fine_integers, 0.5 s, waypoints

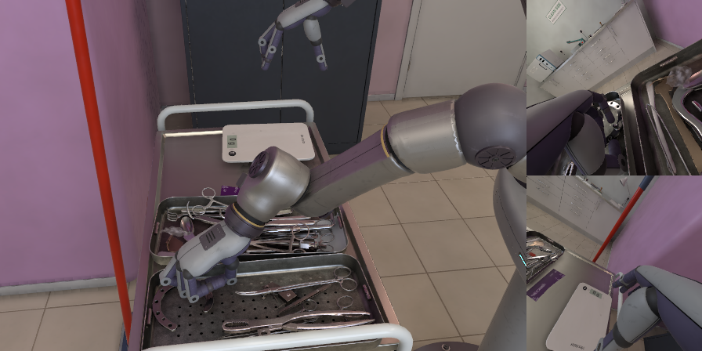R 596 -242 1015, 0 0 -100, 100 0 0, 106, tips 16 -12 136, 28 115 137, 5 116 138, -18 116 134. L 713 225 792, 2 6 -100, -87 -48 -5, 10, tips 17 -29 113, 25 -74 114, 5 -37 98, -11 -31 88. Camera 559 729 1416, 9 -80 -59, -99 -11 0
59593,-24181,101451,22214,22213,-1,10560,1639,-1215,13572,2838,11469,13733,550,11575,13786,-1762,11578,13388,71317,22500,79213,-26506,15642,236,1029,1719,-2855,11257,2521,-7414,11416,550,-3653,9850,-1088,-3064,8821

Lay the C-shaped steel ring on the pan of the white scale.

59592,-24203,101459,22210,22211,-6,10560,1639,-1213,13573,2838,11469,13733,550,11575,13786,-1762,11577,13388,71290,22467,78303,-26506,15645,231,1071,1727,-2846,11249,2489,-7429,11468,550,-3661,9867,-1087,-3116,8785
